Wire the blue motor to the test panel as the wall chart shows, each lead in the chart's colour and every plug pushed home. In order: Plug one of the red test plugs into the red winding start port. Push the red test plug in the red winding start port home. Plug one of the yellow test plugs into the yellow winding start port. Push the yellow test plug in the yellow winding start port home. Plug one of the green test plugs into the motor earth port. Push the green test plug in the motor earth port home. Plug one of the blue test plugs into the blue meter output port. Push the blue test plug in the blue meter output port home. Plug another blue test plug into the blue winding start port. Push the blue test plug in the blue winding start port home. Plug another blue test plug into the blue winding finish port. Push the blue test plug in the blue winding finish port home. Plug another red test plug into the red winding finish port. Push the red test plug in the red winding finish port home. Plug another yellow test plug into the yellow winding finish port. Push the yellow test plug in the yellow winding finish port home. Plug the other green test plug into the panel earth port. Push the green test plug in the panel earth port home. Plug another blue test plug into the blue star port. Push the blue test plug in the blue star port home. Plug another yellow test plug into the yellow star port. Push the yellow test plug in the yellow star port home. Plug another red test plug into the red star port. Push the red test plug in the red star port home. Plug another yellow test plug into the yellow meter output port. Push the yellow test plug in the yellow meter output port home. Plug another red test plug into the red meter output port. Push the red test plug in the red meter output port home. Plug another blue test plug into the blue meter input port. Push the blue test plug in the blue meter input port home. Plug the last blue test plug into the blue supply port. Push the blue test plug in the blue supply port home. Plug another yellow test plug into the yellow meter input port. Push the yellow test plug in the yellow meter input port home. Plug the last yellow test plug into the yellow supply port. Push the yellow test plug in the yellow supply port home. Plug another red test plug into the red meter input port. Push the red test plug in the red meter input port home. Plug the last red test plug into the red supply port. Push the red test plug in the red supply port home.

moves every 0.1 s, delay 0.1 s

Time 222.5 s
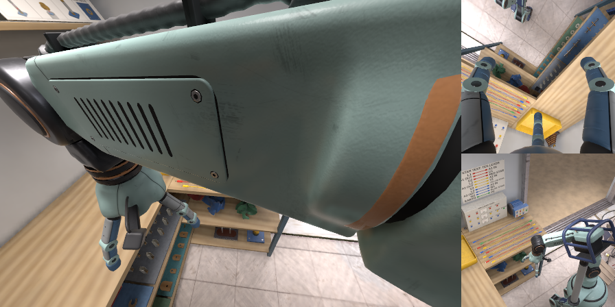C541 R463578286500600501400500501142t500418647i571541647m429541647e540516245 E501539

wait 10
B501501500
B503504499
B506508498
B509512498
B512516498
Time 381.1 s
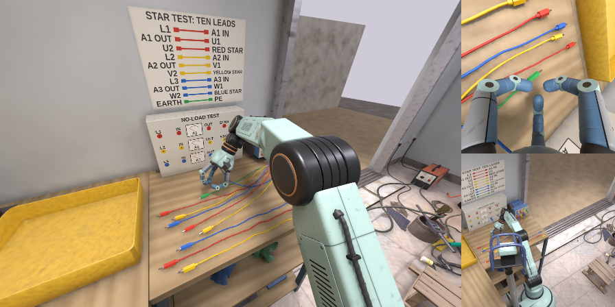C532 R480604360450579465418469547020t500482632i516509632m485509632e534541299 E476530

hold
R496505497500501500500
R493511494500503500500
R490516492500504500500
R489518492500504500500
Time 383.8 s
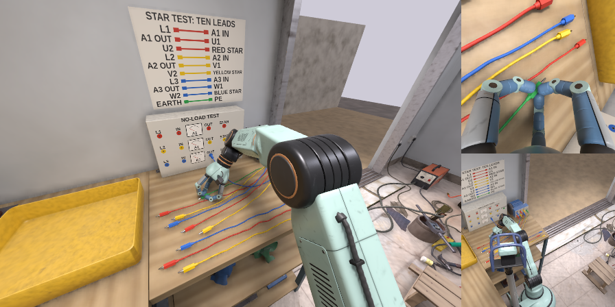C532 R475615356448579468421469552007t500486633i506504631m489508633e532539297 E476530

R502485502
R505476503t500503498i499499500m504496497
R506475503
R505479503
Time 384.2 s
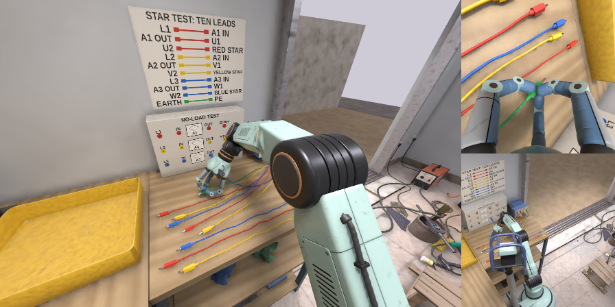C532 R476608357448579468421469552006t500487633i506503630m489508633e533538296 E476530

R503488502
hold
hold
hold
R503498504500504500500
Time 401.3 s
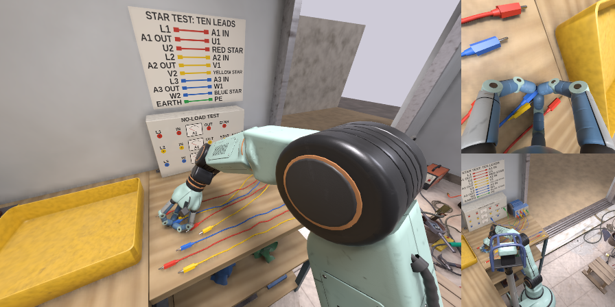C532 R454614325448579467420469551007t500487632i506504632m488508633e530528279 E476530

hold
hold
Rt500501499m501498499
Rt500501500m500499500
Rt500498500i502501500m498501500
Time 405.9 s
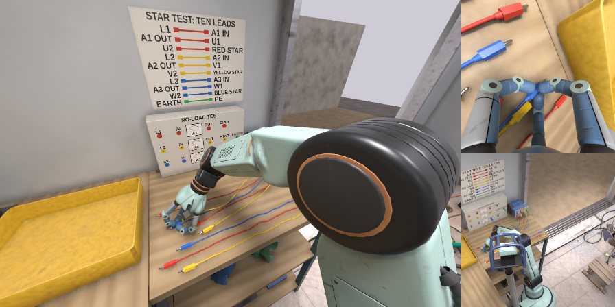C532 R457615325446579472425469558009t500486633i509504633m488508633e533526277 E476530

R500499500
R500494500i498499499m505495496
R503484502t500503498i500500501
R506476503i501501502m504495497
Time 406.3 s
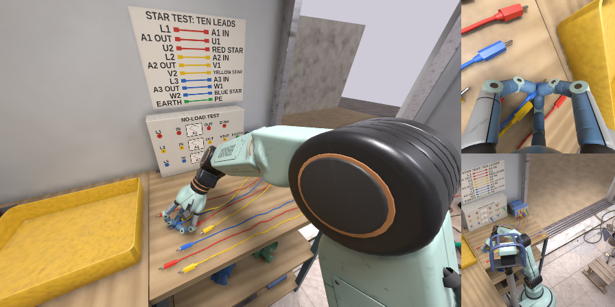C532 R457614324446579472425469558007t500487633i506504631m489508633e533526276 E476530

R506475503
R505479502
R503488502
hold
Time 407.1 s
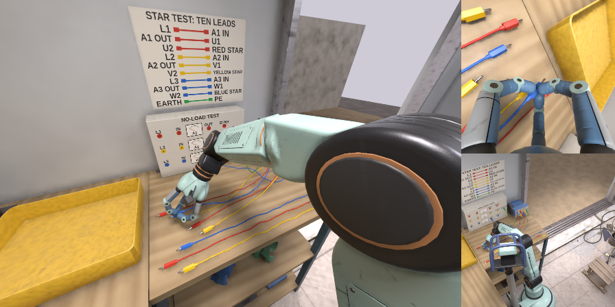C532 R459603326446579472425469558007t500487633i507504632m489508633e536524273 E476530

R516494527500519501500
R522491537499526502500
R527490544500530502500
R529491547500532502500t500504497i500499500m504494496
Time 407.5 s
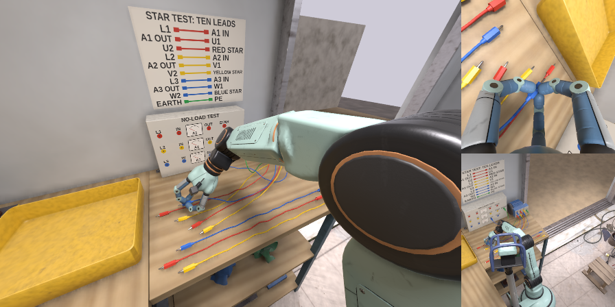C532 R466600337438578487444468576007t500487633i507504632m489508633e539523271 E476530

R530493549500533502500m505494495
R530494550501533502500
R530496550502533502500
R530497550502533502500
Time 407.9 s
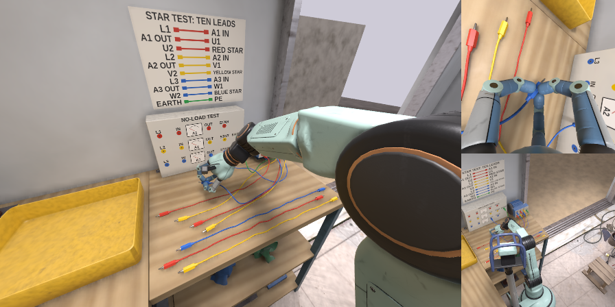C532 R479597360437576518487467594007t500487633i507504632m489508633e541522269 E476530

R528500551501533501500
R527502552502533501500
R525504553503532501500
R522505552502530501500
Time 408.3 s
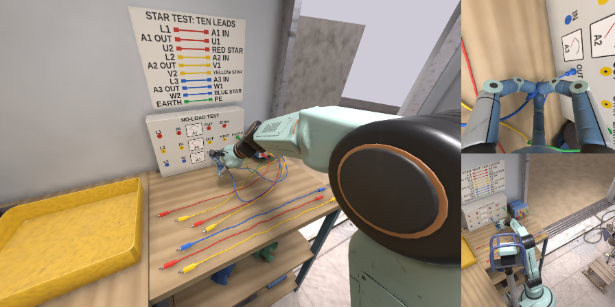C532 R492597383451574547533466588007t500487633i507504632m489508633e541523273 E476530

R515506548502525501500
R508506541502519500500
R502504527502511500500
R498503516502505500500i496498497m505495496
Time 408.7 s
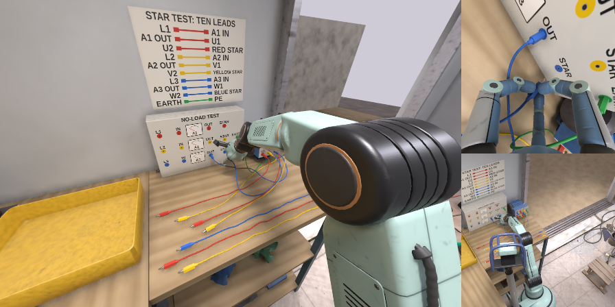C532 R500599404470572563563466570007t500487633i507504632m489508633e538529283 E476530

Rt500504498i497499498m504496497
Ri498499498
hold
hold
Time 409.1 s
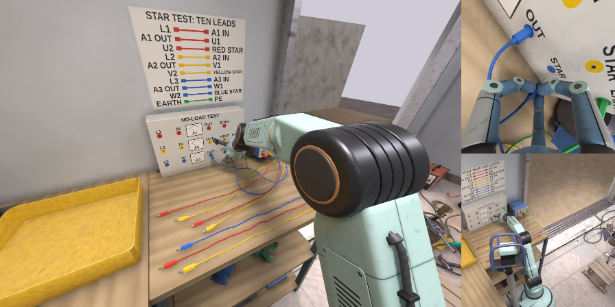C532 R499600408473571565566465566006t500487633i506503631m489508633e537531286 E476530

R497500505500499500500i500500501
R495501510501497500500
R494502512501497500500
R494501511501498500500
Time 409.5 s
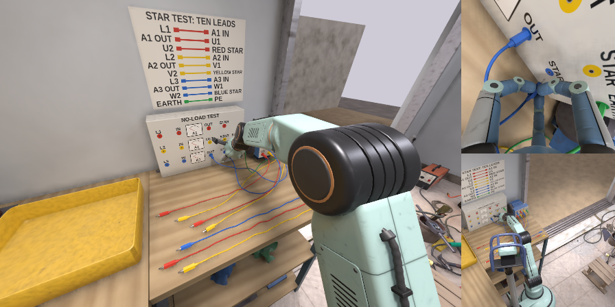C532 R498600410472571565565464567006t500487633i506503631m489508633e537532288 E476530

R495500509
R497500507501499500500
hold
hold
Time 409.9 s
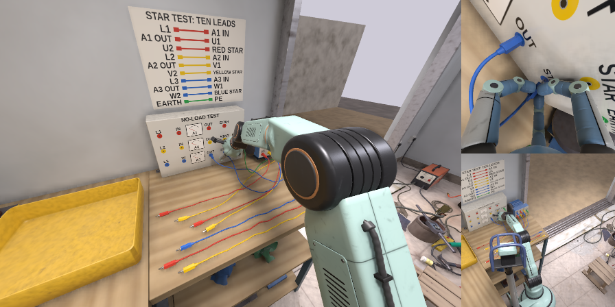C532 R496600414470570565563464568006t500487633i506503631m489508633e536534292 E476530

Rt500504497m505495496
hold
Rt500506496i498499499m507494494
R499500501504500502500t500509493i494496495m512492490
R499499501507500504500t500512491i490494492m515489487
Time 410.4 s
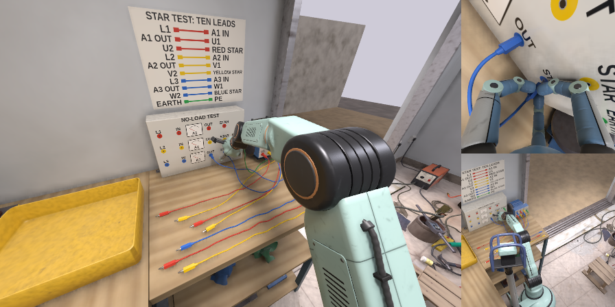C532 R496600414470570565563463568006t500487633i506503631m489508633e536534292 E476530

R498499501508500504500
R499499502507501503500t500511492i495497497m514490488
R499499504505501502500t500512491i495497498m516490486
R499499505i496498499
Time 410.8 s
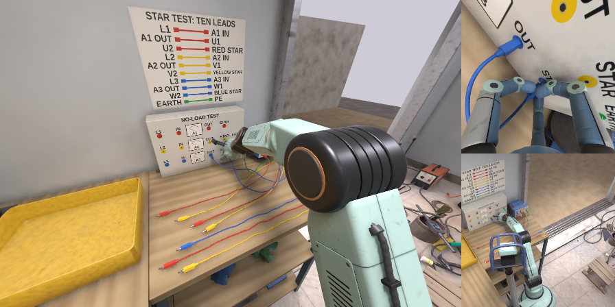C532 R496600414467561572565460564004t500487633i503501628m488507634e536533290 E476530

Rm516489485
R499499502
hold
hold
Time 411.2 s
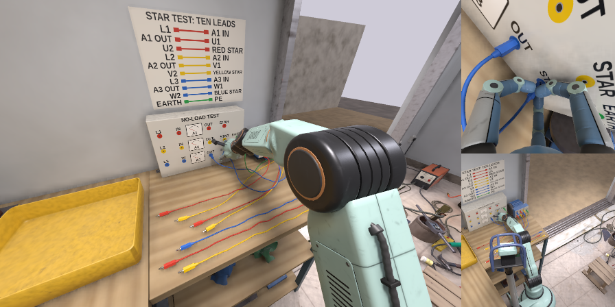C532 R495599415467560573566459563004t500487633i503502628m488507634e536533290 E476530

Rt500510493i498499500m513492490
R500500501t500503498i499499500m505497497
R500500500t500499500i501500500m499500500
R501500499t500496500i503502500m497502500
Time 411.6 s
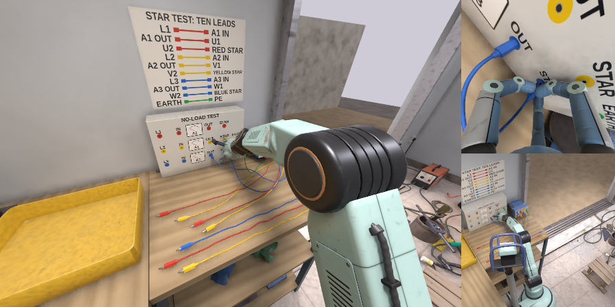C532 R495599415467559573566459563004t500487634i503501628m488507634e536533290 E476530

R502501496497500499500t500494500i505503500m495503500
R503503493495500498500t500494499i509506502m495503499
R504503492495500497500t500498499i509505503m498501499
R504503492495500498500i507504503m500499499
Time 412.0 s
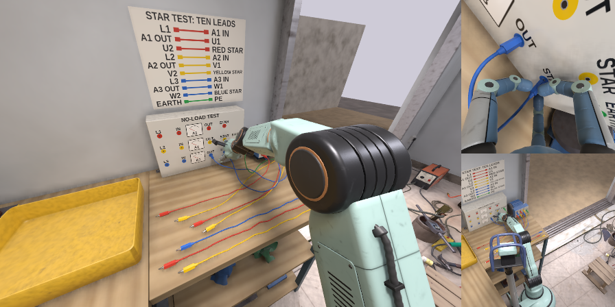C532 R496600413468563570565461565016t500481633i509505629m484510633e537532289 E476530

R502502496497500499500i505502503
Rt500501500m501499500
R500500500i502501501
hold
hold
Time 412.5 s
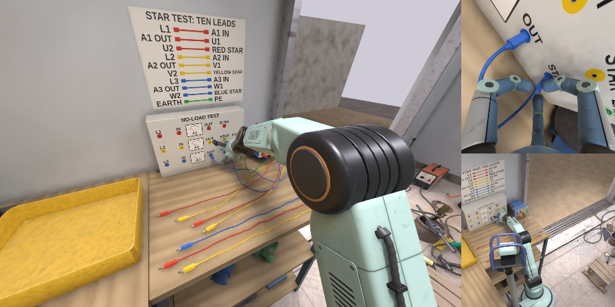C532 R497601411469566568564462566019t500482633i515508632m484509633e537532288 E476530

hold
Rt500505500i496498500m505497500
hold
Rt500505500i496498500
Rt500504500i496498500m505497500
Rt500504500i496498500m505497500
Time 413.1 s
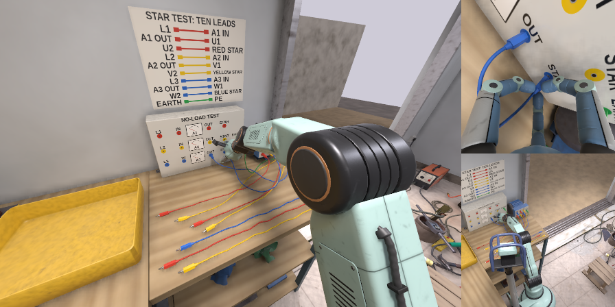C532 R497601411469566568564462566011t500487633i512507632m489506633e537532288 E476530

Rt500504500i496498500
Rt500502498i497498498m504498497
Rt500505497i494497496m507496495
R499501502t500505496
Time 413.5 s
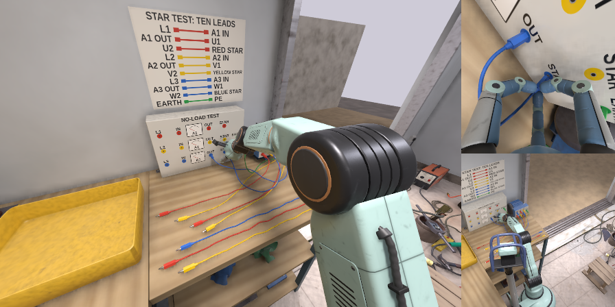C532 R497601411469566568564462566007t500488634i510506633m490505634e537532288 E476530

R497501505t500506496i493496496m508496494
R496501508t500507496i493496496m509496494
R495500511
R495501512t500506497i496498498m508497496
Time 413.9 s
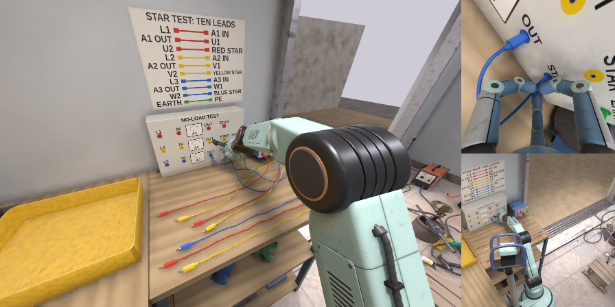C532 R497601412469567568564462567006t500488633i509505631m489504633e536533290 E476530

hold
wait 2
R497502506t500505497i498499499m507498496
R498502504t500501498i502501500m503500497
R499502502t500496499i506503502m497503499
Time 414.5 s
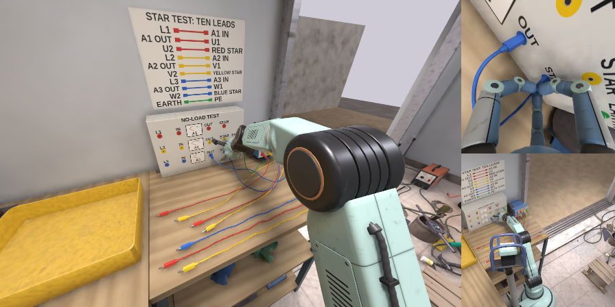C532 R496600413469566568564462567006t500488633i508505631m489504633e536533291 E476530

R500502499t500495499i507504502m496504499
R502501496t500494500i507504502m495505500
R503499493t500497501i504502501m497503501
R504496491
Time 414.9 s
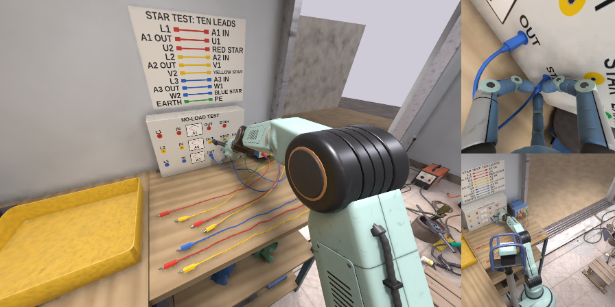C532 R497601412469566568564462566016t500483632i514508632m486508632e537532289 E476530

R504492489499499500500
R503489482499494499500
R503488475499489499500
R500490466498481499500
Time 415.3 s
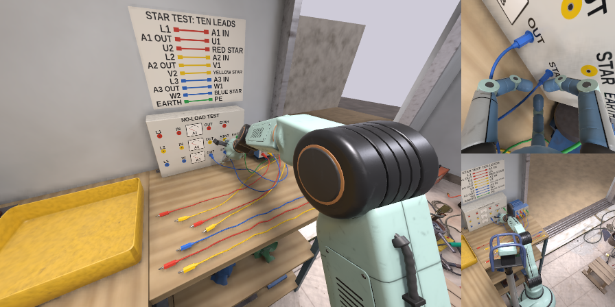C532 R498598407467567567562462569020t500482633i516509633m485509633e538529284 E476530

R497493460498475498500
R495495457498471498500m500499500
R494497454497469498500
R494500452497468498500
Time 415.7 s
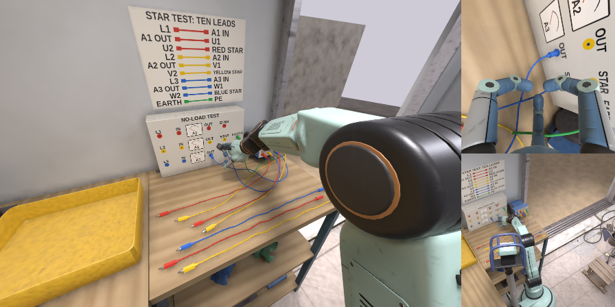C532 R497595390449569551534462586020t500482633i516509633m485509633e541524276 E476530

R494503451498468497500
R494505451498468497500
R495506452498469497500
R495508451498468497500
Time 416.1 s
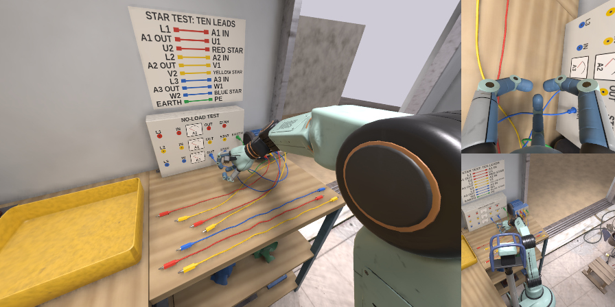C532 R494595368435573522490464593020t500482633i516509633m485509633e543523272 E476530

R494509450498468496500
R494510452499468496500
R495511452499468497500
R496511456500470497500
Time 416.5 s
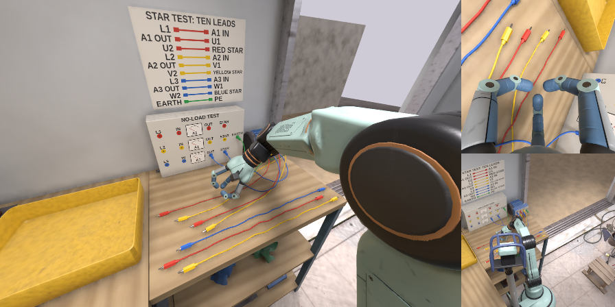C532 R492599345436576490447466578020t500482633i516509633m485508633e542522270 E476530

R497510460500473497500
R498508470500479497500
R498506481500486498500
R499503491500493499500
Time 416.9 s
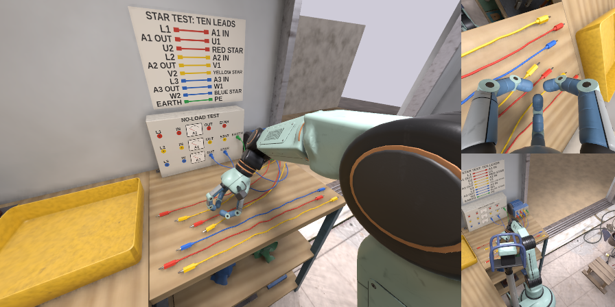C532 R490603328447579469421468552020t500482633i516509633m485508633e542522269 E476530

hold
R500500500
hold
R499501500
R496505497
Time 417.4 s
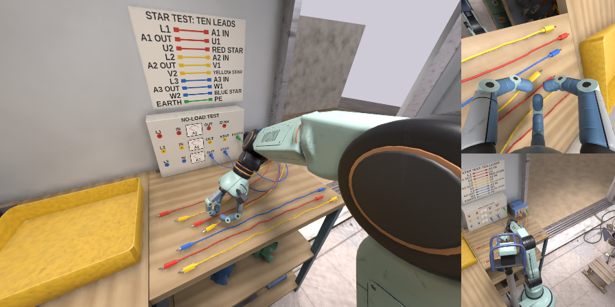C532 R490604326450579465418468547020t500482633i516509633m485508633e541522269 E476530

R492511495499501500500
R489516493
R488519492500502500500
R490517493
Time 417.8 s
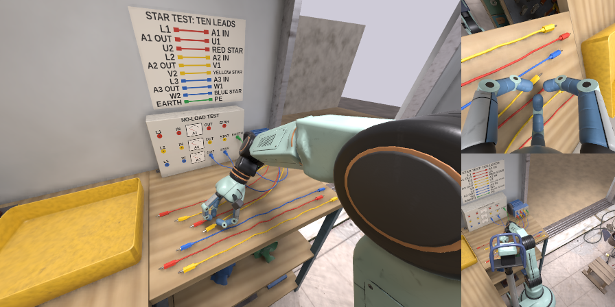C532 R487609324450579465418469548020t500482633i516509633m485508633e541522270 E476530

R495515496
R498511499
R499507500
hold
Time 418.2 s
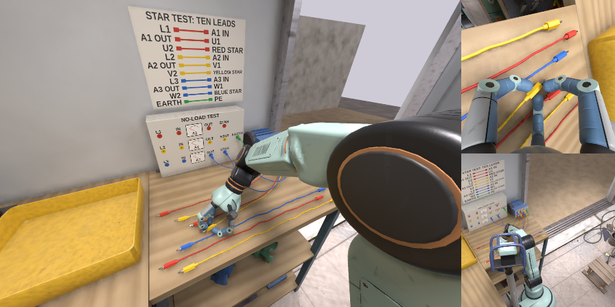C532 R484615322449579466419469549019t500482633i516509633m486509632e540523271 E476530

Rm499500500
hold
Rm498500501
Rt500505500i496498500m502497501
Rm503497501
Ri495498500
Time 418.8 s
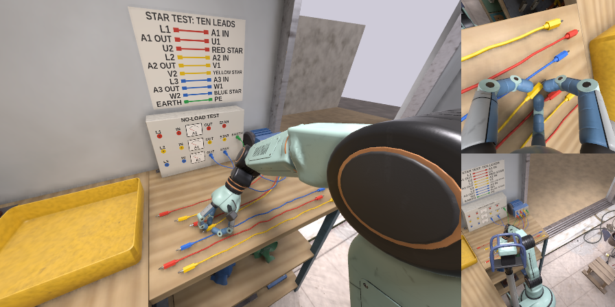C532 R484615322449579467419469549018t500483632i515508633m486509632e540523271 E476530

R499504499t500504500i495498500m503497500
Rt500499500i496498500m499499500
Ri496497500
Ri496497500
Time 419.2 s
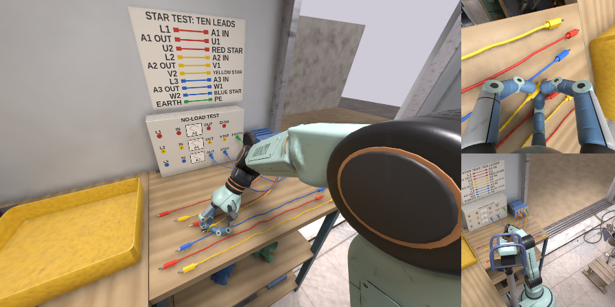C532 R484615322449579467419469549009t500487633i510506633m489509633e540523271 E476530

Rt500502499i498499498m502497498
Rt500504498i496498496m505496497
hold
R499503499
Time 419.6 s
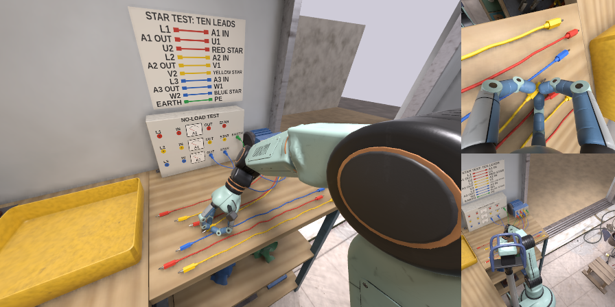C532 R484615322449579467419468549008t500487632i508505632m489509632e540523271 E476530

R499500499i498499499m504495497
R499495500
R502485501
R505476503m503495497
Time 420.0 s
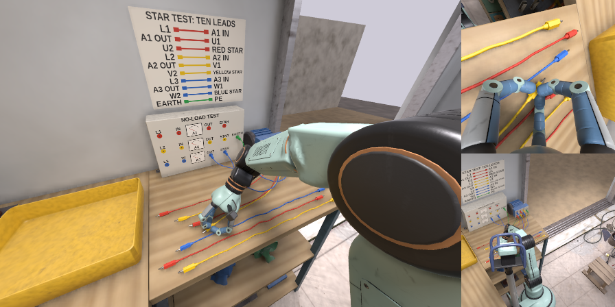C532 R484614322449579466419469549006t500487632i506503630m489509633e540523271 E476530

R506475504t500503499i501500501m502496498
R505480503
R503488502
Ri500500501
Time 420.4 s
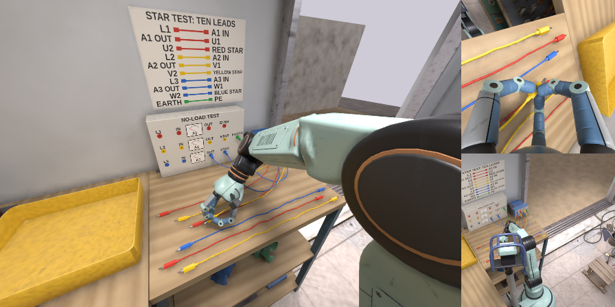C532 R486605323449579466419469549006t500487633i506503630m489509633e541521268 E476530

hold
hold
R501498506500504500500
R502495514500510500500
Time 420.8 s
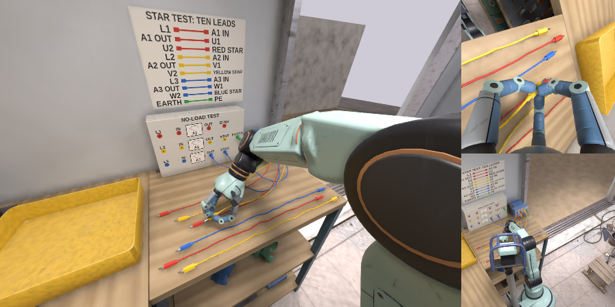C532 R487603324449579466419469549006t500487633i506503630m489509633e541521268 E476530

R504491525500518501500
R506488534499524501500
R507485541499528502500
R507483544500530502500t500503498i499500499m503496497
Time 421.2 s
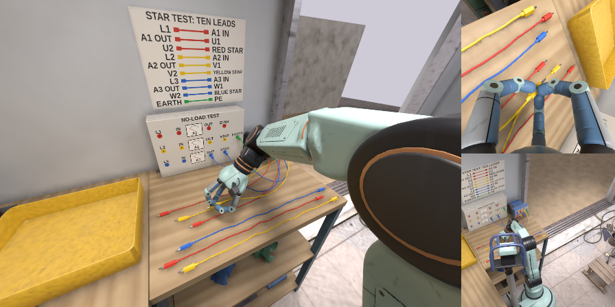C532 R488600334441578479434469568006t500487633i506503630m489509633e542521267 E476530

R508481546501531502500m504496497
R509480548501531501500i498499499
R508481548501531501500
R508482549501532502500
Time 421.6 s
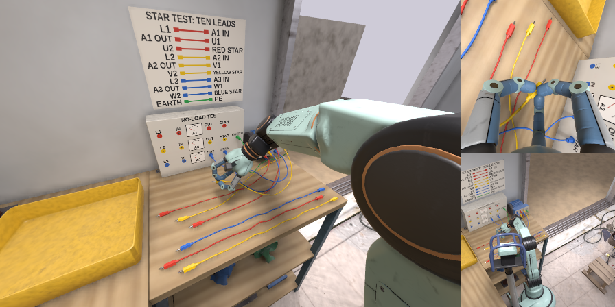C532 R491592355436577507471468590006t500487633i505503630m489508633e543521267 E476530

R509483547501531502500t500504497
R509485547501531502500
R508488547502531501500
R508491547502532501500
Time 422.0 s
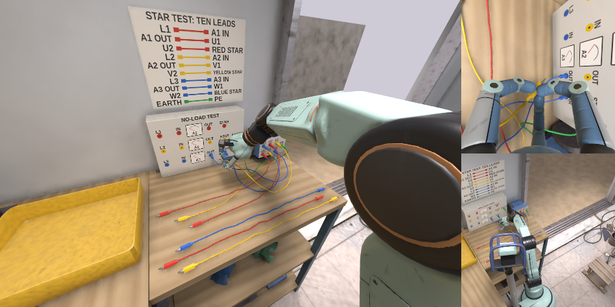C532 R496584377444575535515467593006t500487633i505503630m489508633e542522270 E476530

R508495545502531501500
R506499542502529501500
R503501538503524500500
R500502532503517500500
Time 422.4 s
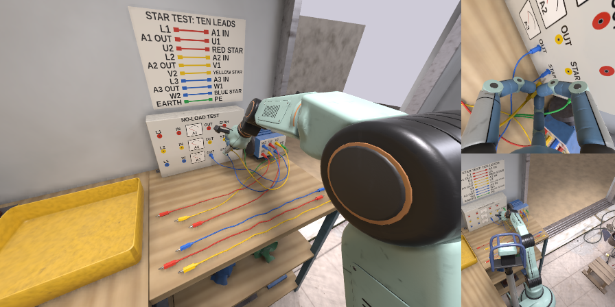C532 R500582397464574558555467576006t500487633i505503630m489508633e540525277 E476530

R498502522502510500500
R497502512501504500500
R497501505
R499501502t500503498i501500501m504497497
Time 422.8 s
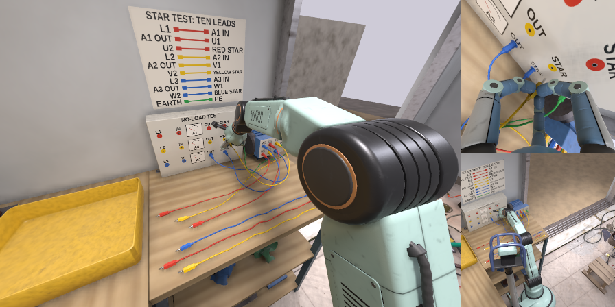C532 R500582407474572564567466565006t500487633i505503630m489508633e538529283 E476530

Rm503497497
hold
hold
R497500504
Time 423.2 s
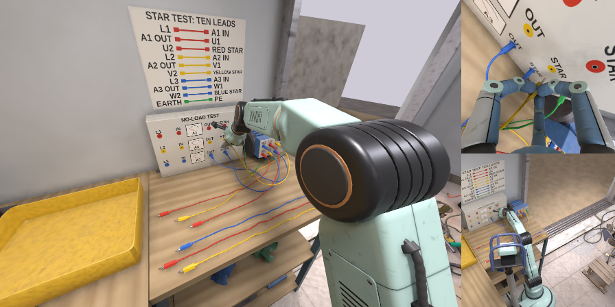C532 R499582408474572565567465565006t500487633i505503630m489509633e538529284 E476530

R494500509501500500500
R494501511
R495501510
R496500508
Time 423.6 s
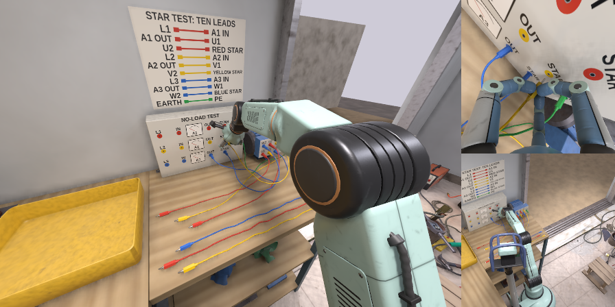C532 R497583411474571565567465565006t500487633i505503630m489509633e537531286 E476530

R497500506
R498500503
hold
R500500501
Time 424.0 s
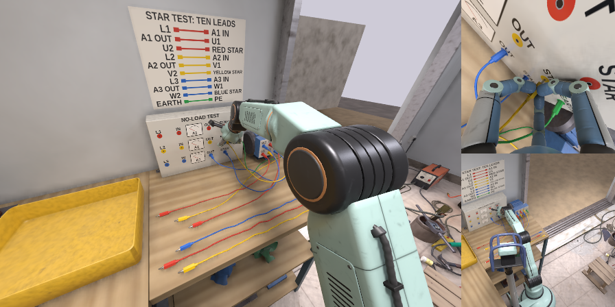C532 R496583413474571565567465565006t500487633i506503630m489509633e536533289 E476530

hold
R500500501501500501500i499500500m505497497
R500500500504500502500t500506496i496498497m508495494
R500499500507499503500t500508495i494497495m510493492
